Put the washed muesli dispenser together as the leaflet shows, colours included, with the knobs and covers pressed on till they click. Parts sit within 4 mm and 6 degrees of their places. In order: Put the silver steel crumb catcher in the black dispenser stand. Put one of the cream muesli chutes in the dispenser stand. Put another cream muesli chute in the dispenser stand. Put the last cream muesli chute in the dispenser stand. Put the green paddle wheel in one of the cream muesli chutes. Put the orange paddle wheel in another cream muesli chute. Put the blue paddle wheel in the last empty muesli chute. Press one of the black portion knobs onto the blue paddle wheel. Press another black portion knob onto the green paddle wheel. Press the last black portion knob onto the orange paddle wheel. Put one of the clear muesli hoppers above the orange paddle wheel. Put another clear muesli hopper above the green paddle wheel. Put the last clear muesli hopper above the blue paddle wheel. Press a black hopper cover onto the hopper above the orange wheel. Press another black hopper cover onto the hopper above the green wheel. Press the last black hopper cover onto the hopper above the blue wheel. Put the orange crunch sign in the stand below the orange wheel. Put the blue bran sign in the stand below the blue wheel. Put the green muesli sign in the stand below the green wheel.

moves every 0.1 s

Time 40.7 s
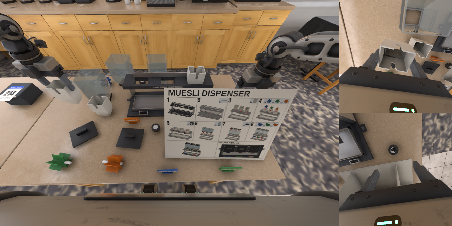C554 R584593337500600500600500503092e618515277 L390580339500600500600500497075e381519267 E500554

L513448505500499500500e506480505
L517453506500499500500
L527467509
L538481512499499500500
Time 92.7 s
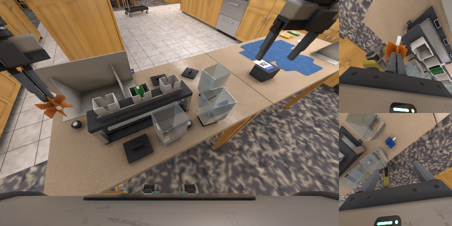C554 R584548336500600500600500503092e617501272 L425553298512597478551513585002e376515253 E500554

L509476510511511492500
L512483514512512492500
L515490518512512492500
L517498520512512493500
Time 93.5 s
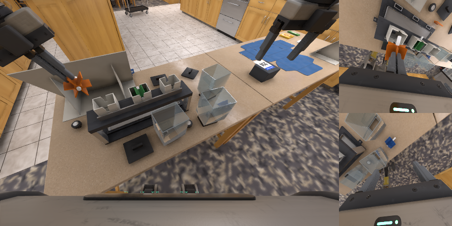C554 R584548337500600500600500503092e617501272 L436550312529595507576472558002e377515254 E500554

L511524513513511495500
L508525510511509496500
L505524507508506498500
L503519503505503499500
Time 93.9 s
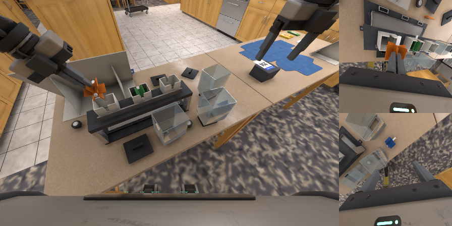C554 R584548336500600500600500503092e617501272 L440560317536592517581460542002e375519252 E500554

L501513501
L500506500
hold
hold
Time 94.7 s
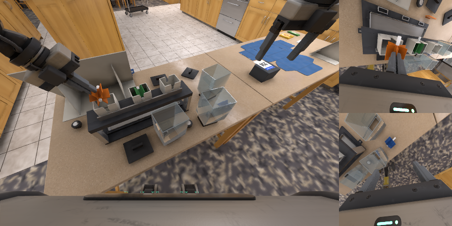C554 R584548336500600500600500503092e617501272 L440566317536591518582460541002e375521251 E500554

L500513500
L500516500
L500518500
L500519500
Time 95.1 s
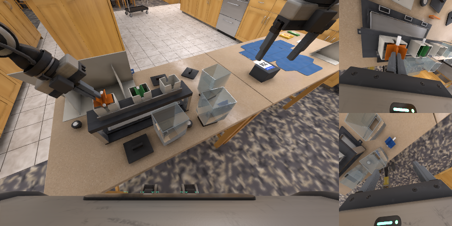C554 R584548336500600500600500503092e617501272 L440573317536591518582460541002e375522251 E500554

L500518500
L500516500
L500512500
L500507500
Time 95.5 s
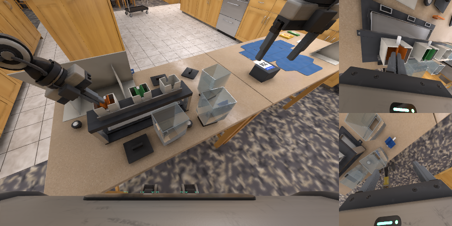C554 R584548336500600500600500503092e617501272 L440579317536591518582460541002e375524251 E500554

hold
hold
hold
L500500500500500500510
hold
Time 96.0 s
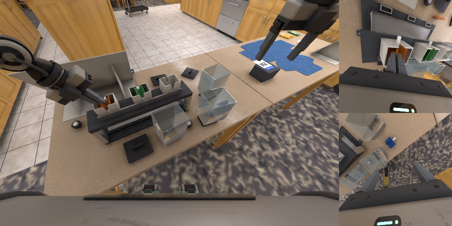C554 R584548336500600500600500503092e617501272 L440579317536591518582460541012e375524251 E500554

hold
hold
hold
hold
R500505500501503501497 L498496499
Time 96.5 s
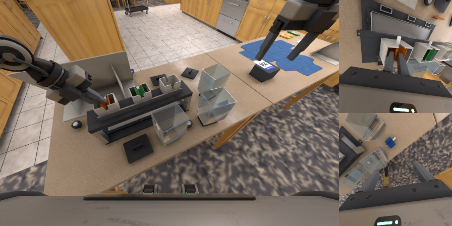C554 R584548337499600500600501503092e617501272 L440579317536591518582460541012e375524251 E500554

R499511501502506502500 L496490498
R499520501504510503500 L492483497500500501500
R499527502506514504482 L488480496498500503500
R499531502507517505500 L483480497496500507500
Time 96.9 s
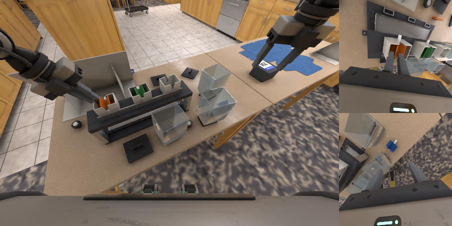C554 R584557337495600507599506485071e620505270 L436572316533593516583463542012e374523249 E500554

R498532503506517505491 L479483499495500511500
R498533503506517506500 L477486500494500514500
R498532502506517507491 L476487500493500515500e505486513
R499532502506517507500 L477488500492500515500
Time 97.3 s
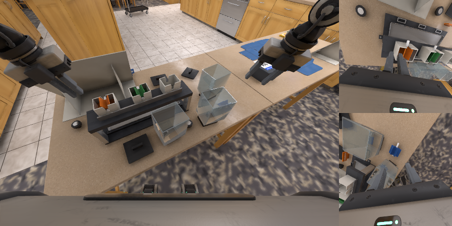C554 R583571338489598518591517462053e624512266 L426566315514599507588484544012e376519252 E500554

R499532502506517508491 L478488500493500514500
R498532503505517508500e506512492 L484492500495500511500
R498532502505517509491e504510494 L490495500497500507500
R498532502505516509500e504512494 L495498500
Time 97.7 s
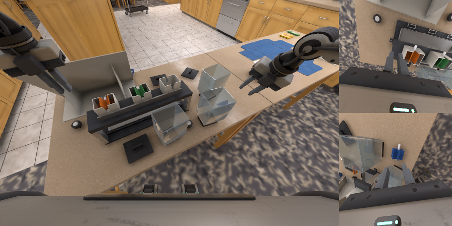C554 R582585339483594529575531442035e626517263 L420562315500600500589499545012e377516257 E500554

R499532502505516509491e505518493
R498531502504516510500e504516494
R499531502504516510491 L500500500
R499531502504514510500
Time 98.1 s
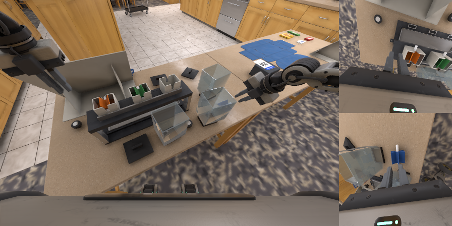C554 R582599340478589539555544429017e628523261 L420562315500600500589500545012e377516257 E500554

R499529502503512509500
R500522501502508506500
R499514500501504503500
R500507500
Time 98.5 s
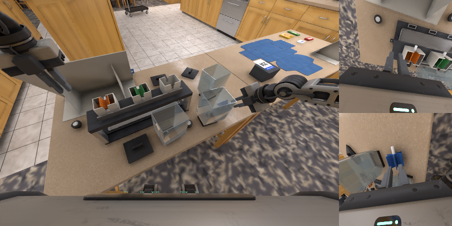C554 R581607341475587543543550425017e628527261 L420562315500600500589500545012e377516257 E500554

hold
hold
hold
R497506504
R494513508500501500500
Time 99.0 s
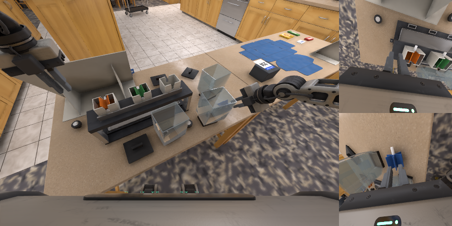C554 R581608341475587543543550425017e627527263 L420562315500600500589500545012e377516257 E500554

R493518510
R494519510
R496515507
R497508504
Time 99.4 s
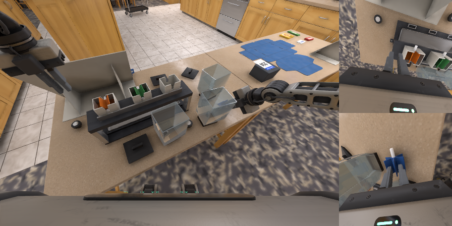C554 R578616345475587543543550425017e624529269 L420562315500600500589500545012e377516257 E500554

hold
hold
R500500500
R500500500500500500483
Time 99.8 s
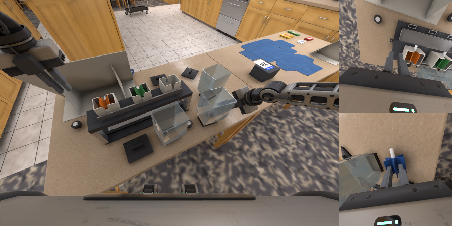C554 R578616346475587544542550425016e623530270 L420562315500600500589500545012e377516257 E500554

hold
hold
hold
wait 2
R500494500
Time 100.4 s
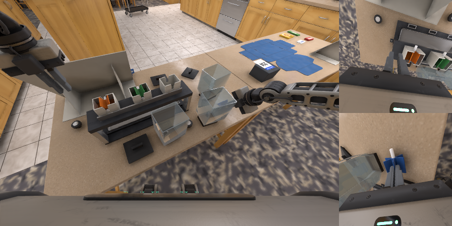C554 R578616346475587544542550424002e623530270 L420562315500600500589500545012e377516257 E500554

R500486500500499499500
R501472500500496496500
R501460500500494494500
R501451500500491490500
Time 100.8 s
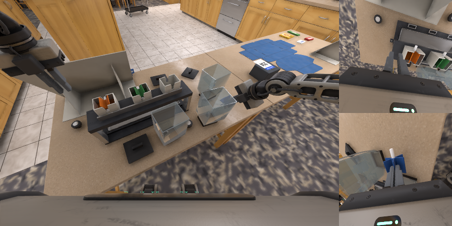C554 R578605346478588543549548427002e625526267 L420562315500600500589500545012e377516257 E500554

R501446500500488488500e501481495
R502444500500486487500e501480495
R502445499499486486500e499481498
R502445499499486486500e497481501
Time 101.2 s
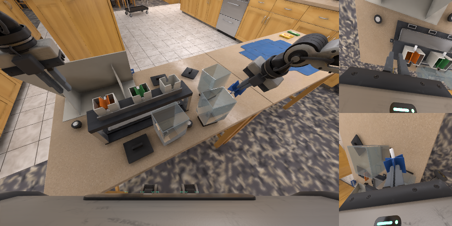C554 R579582345487591539570537438002e626518265 L420562315500600500589500545012e377516257 E500554

R500446499498485487500e495480504
R494451497498485487500
R487460493498486487500
R474475486497486487500
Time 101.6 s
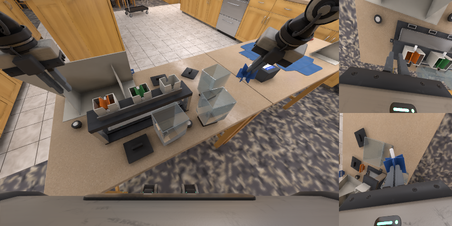C554 R577562343497593535587520455002e623510267 L420563315500600500589500545012e377516257 E500554

R462488480496485487500
R455496477496485487500
R452499476496485488500e474478525
R451500475496485489500e468476526
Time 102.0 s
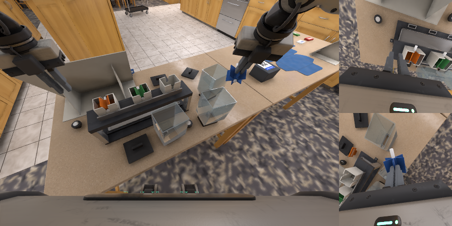C554 R559558334508595531597500475002e614502276 L420562315500600500589500545012e377516257 E500554

R451500476495486489500
R451500484495486489500
R452501494494485489500
R453500508493485489500
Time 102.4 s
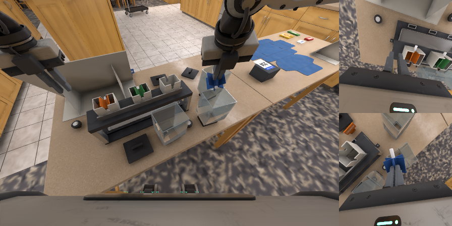C554 R538558327518595527598482497002e595494289 L420562315500600500589500545012e377516257 E500554

R454500519493485489500
R454500526494485490500
R454500528494486490500
R454500529493486490500
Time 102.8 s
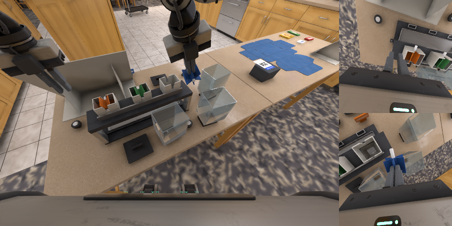C554 R518558336528593521592467521002e569495300 L420562315500600500589500545012e377516257 E500554

R456501529493486491500
R464505524494488493500
R474510517496491494500
R486512510498495497500
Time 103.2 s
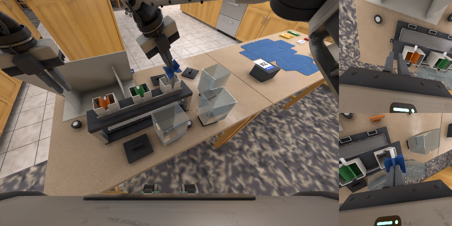C554 R502560346536592518583460540002e546502303 L420562315500600500589500545012e378515257 E500554

R495511505500498499500
R500506502
L500500500
hold
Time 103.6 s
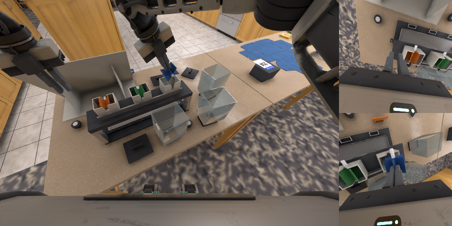C554 R500563347536591518582459541002e543504303 L420562315500600500589500545012e377516257 E500554

hold
R500502500
R500505500
R500508500
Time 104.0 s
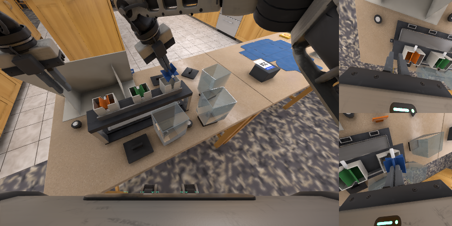C554 R500565347536591518582459541002e544504303 L420562315500600500589500545012e377516257 E500554

R500510500
R500512500
R500515500
R500518500
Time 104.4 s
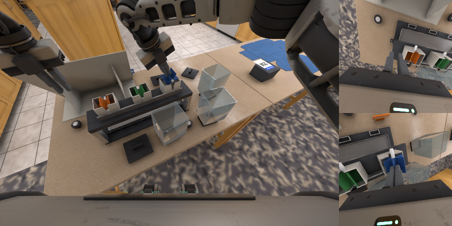C554 R500571347536591518582459541002e543507304 L420562315500600500589500545012e377516257 E500554

R500519501
R500518500
R500517500
R500512500
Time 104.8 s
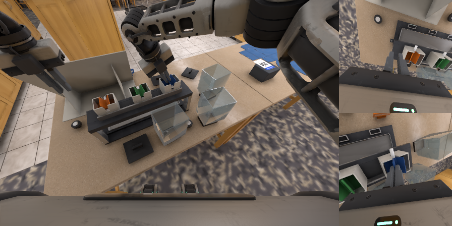C554 R500578347536591518582459541002e543511305 L420562315500600500589500545012e377516257 E500554

R500507500
hold
hold
hold
R500500500499501500510
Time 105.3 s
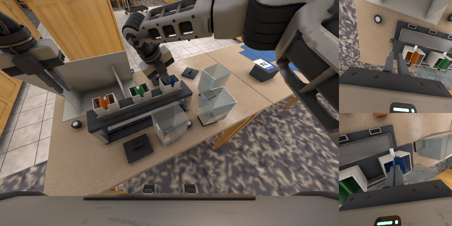C554 R500579347536591518582459541002e543512305 L420562315500600500589500545012e377516257 E500554

hold
R500500500500500500500
hold
hold
hold
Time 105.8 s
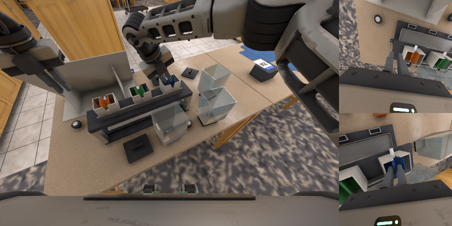C554 R500579347536591518582460541012e543512305 L420562315500600500589500545012e377516257 E500554

R498496499
R497490498
R498484496e500488497
R504481495499500501500e508484497
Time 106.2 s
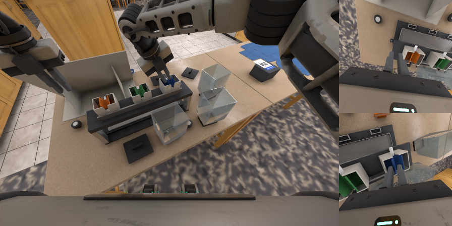C554 R500574346536592518582460541012e543509304 L420562315500600500589500545012e377516257 E500554

R518482494498500504500
R532487493497500506500
R542491493496500507500
R546493493496500508500
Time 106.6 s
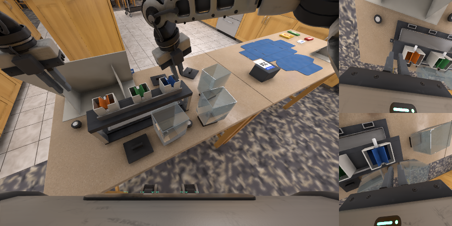C554 R514569343528595514585469543012e559503304 L420562315500600500589499545012e377516257 E500554

R548493493496500508500
R548494493496500508500
R548494493495500508500
R548494493495500508500
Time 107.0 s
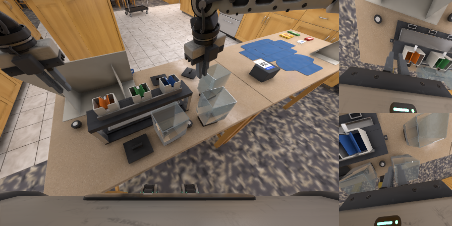C554 R535566340515598508588483544012e584502299 L420562315500600500589499545012e377516257 E500554

R549493493496500508500
R548493493496500508500
R545493493496500507500
R541494494496500506500e531505476
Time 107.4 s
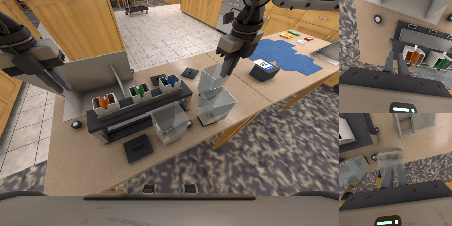C554 R555563337504600502589495545012e604505289 L420562315500600500589499545012e377516257 E500554

R530496495497500505500e521503482
R518498497498501503500
R508499499
hold
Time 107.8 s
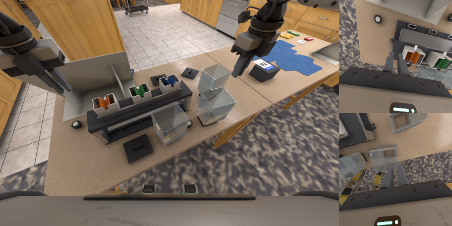C554 R562563336500600500590500544012e611507283 L420563315500600500589500545012e377516257 E500554

R500500500
hold
B499500499
B492500489
B480501472
R501499498 L501499499 B467501455
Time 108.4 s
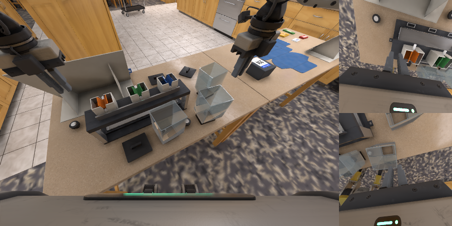C555 R562563336500600500590500544012e611507282 L420563315500600500589500545012e378516256 E500554

R502499497 B458502444
L501499499500501500500 B456502442
B461502448
B472501461
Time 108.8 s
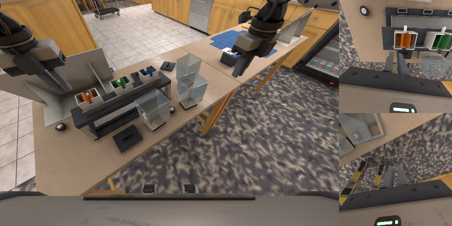C554 R562563336500600500590500544012e611507283 L420562315500600500590500544012e377516257 E500554

B486501480
R499500502
R498500502 L498501501500499500500
L499501500
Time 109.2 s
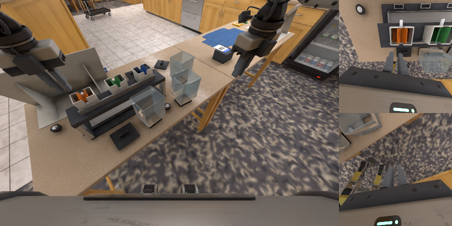C554 R562563336500600500590500544012e611507283 L420563315500600500589500545012e378516257 E500554

R500500500
hold
hold
hold
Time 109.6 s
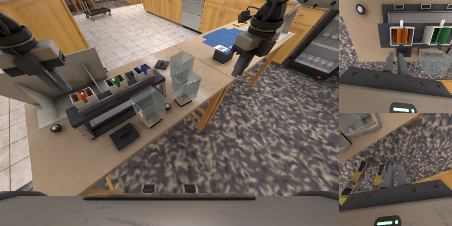C554 R562563336500600500590500544012e610507283 L420563315500600500589500545012e377516257 E500554

L508498502501500501500
L517496505503499502506
L530492510505498504500
L541490514507498506504
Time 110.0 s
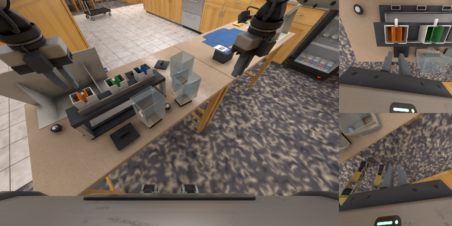C554 R562563336500600500590500544012e610507283 L427561318497600504589501546018e380513262 E500554

L549489516508498507500
L551490516508497507505e532475539
L551492516509497506500e538476538
L551495517509498506504e542479536
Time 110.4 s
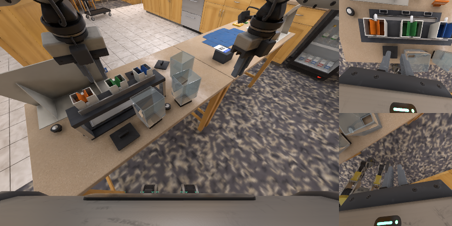C554 R562563336500600500590500544012e610507283 L448557325486598516586504550027e394503279 E500554

L552498517509498506500e548482535
L552499517509497506505
L552499516509497506500
L552499516509498506504
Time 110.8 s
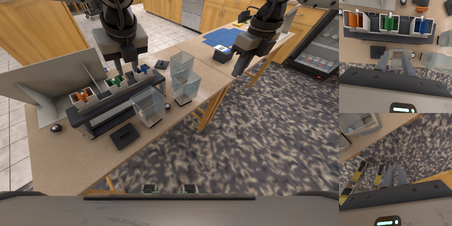C554 R562563336500600500590500544012e610507283 L470556332475593528584506554036e416496293 E500554

L552499516509498506500
L551499516510498506505
L550501516510498506500
L546505515510498506500
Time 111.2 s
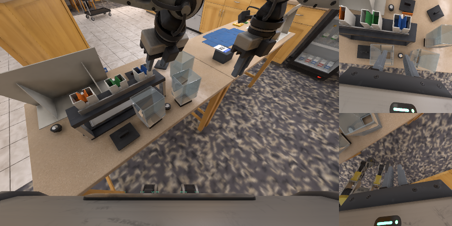C554 R562562336500600500590500544012e610507283 L492556339466585539581506558045e442495300 E500554

L533518511509498506500
L519532508509498505504
L508544506510499505500
L501551503510499506500
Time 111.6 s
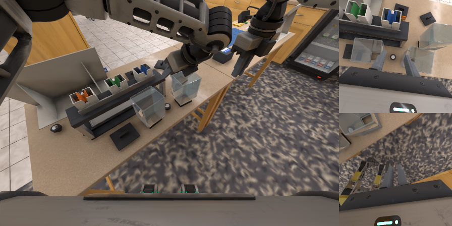C554 R562562336500600500590500544012e610507283 L503568343457576549579505561049e459502302 E500554

L498553501510498506500e524527503
L498553501510498505503e523535503
L499553501510499505500e515551505
L499553501509499505500e510561504
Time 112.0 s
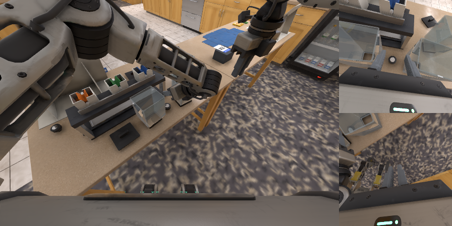C554 R562562336500600500590500544012e610507283 L502591344450564559577502564052e468519304 E500554

L498551501508499505500e508560498
L499546501508499505500e508555493
L499533500506499503500e505541492
L499521500503500501503e502524495
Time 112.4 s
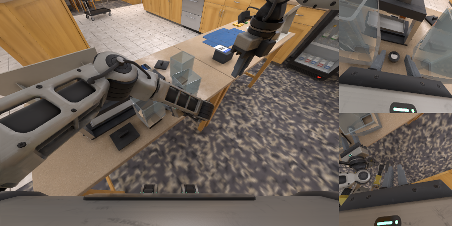C554 R562563336500600500590500544012e610507283 L502610344445554564576500565052e471542302 E500554

L499509501
L500503500500500500500
hold
hold
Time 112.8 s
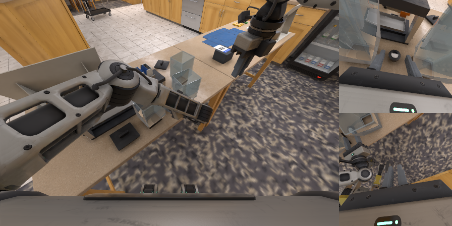C554 R562563336500600500590500544012e610507283 L502612344445553564576500565055e472544301 E500554

hold
hold
L498504502500505500500
L496508504500509500500
L494513507500510500500
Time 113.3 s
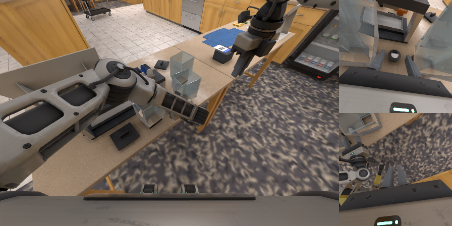C554 R562563336500600500590500544012e610507283 L500615345450553569581500559055e470544302 E500554

L494517510500509500500e488509502
L494521510e489518498
L494520509
L496514506
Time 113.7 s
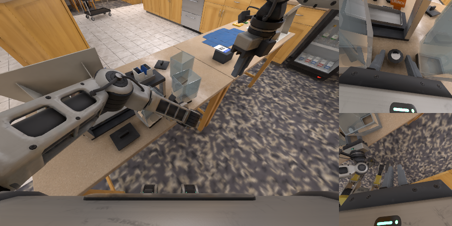C554 R562563336500600500590500544012e610507283 L498623349454553572584500554055e466549302 E500554

L498508504500501500500
hold
hold
hold
L500500500500500500475
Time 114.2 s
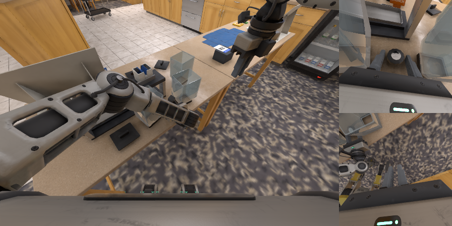C554 R562563336500600500590500544012e610507283 L498624350455553572585500553055e466551301 E500554

hold
hold
hold
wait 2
L503498496
